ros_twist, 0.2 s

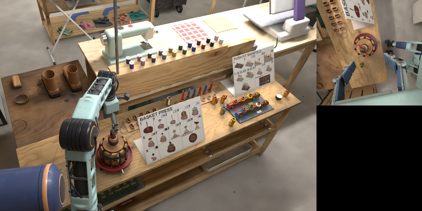R 459 -176 374, 0 0 -100, -98 -18 0, 100. Base. Camera -363 -43 1378, 63 -28 -72, -33 -94 8

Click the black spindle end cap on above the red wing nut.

twist: {linear: {x: -0.018, y: 0.007, z: 0.024}, angular: {x: 0.00, y: 0.00, z: 0.00}}
gripper: {position: 0.100}
cmd_vel: {linear: {x: 0.000, y: 0.000}, angular: {z: 0.00}}
